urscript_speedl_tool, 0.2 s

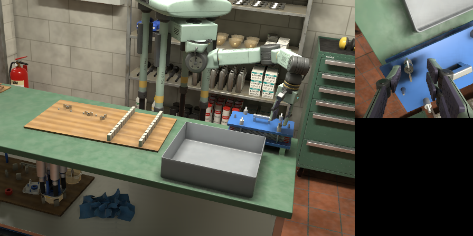R 482 708 1605, -10 99 9, -76 -14 63, 45. Base. Camera 870, 3 42 91, 100 -7 0

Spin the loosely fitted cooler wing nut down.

speedl(in_tool([0.096, 0.044, 0.011, -0.05, -0.02, 0.00]), a=5)
rq_move(160)
set_base([0.000, 0.000, 0.00])
